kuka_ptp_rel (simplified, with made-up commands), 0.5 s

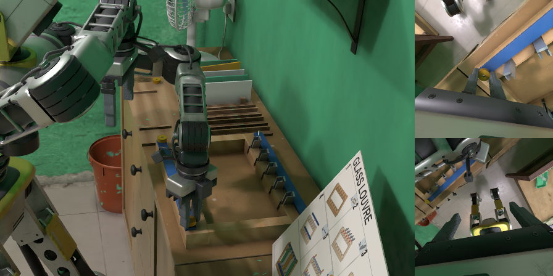R joints 124 21 -83 112 127 -94 94, 278 -24 326, 0 0 -100, 0 -100 0, 110. L joints 85 11 -95 86 -95 84 -135, 431 -17 68, 0 -1 -100, 52 85 -1, 24. Torso joints 384. Base. Camera 638 -1161 941, -13 86 -50, 98 18 5

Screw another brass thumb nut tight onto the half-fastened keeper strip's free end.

R: PTP_REL {A1 0.01, A2 -0.05, A3 0.00, A4 -0.01, A5 0.00, A6 0.01, A7 0.03}
L: PTP_REL {A1 -1.36, A2 0.44, A3 1.78, A4 0.35, A5 -1.36, A6 1.00, A7 60.65}
L: GRIP(39.3)
